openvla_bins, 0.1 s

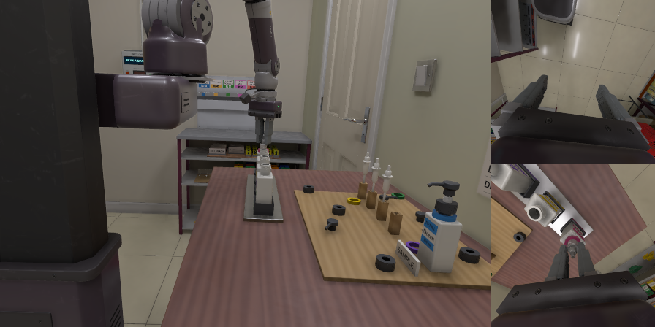R 58 -77 970, -3 96 27, -82 -18 55, 20. L -569 -233 963, -4 97 25, -100 -3 -2, 94. Base. Camera 310, 4 -97 -25

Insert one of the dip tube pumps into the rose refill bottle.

128 128 128 128 128 128 70 128 128 128 128 128 128 255 128 128 128
